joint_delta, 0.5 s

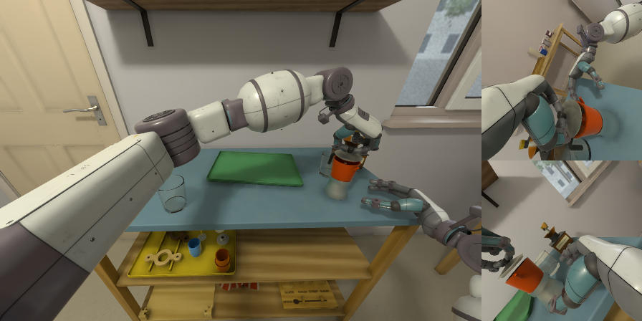R joints 47 21 14 114 55 -56 58, 790 -299 944, 49 85 -20, 87 -50 0, 95, tips 21 0 153, 34 115 155, 9 116 154. L joints 128 12 -77 74 97 -60 -47, 847 -218 1065, 42 -9 -90, 17 98 -2, 7, tips 25 -35 133, 27 -69 135, 9 -54 83. Torso joints 325. Camera 254 23 1303, 85 22 -47, 25 -97 0

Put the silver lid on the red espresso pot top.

R500500500500500500500501t500500500i500500500m500500500 L484502502502500504499498t500499499i501502498m500500499
